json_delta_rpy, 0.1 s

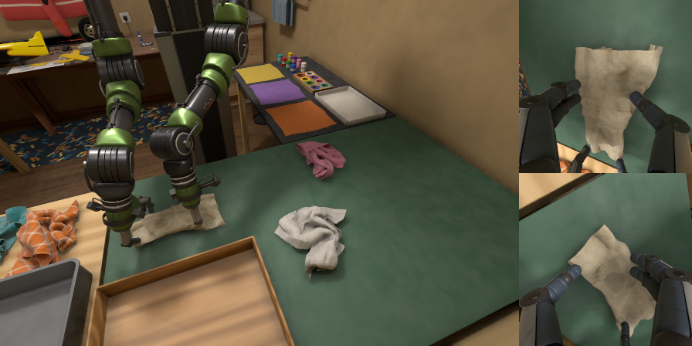R 522 -276 51, -34 1 -94, -86 41 32, 70, tips 0 -44 145, 12 43 146, -12 43 147. L 513 -123 50, -31 0 -95, 95 0 -31, 70, tips 0 44 146, 12 -43 147, -12 -43 147. Base. Camera 985 -63 600, -69 21 -70, 32 95 -4

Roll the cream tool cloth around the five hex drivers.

{"right": {"position": {"x": -0.1, "y": 0.2, "z": -3.3}, "grip": 0.56}, "left": {"position": {"x": 0.2, "y": 0.0, "z": -3.2}, "grip": 0.56}}
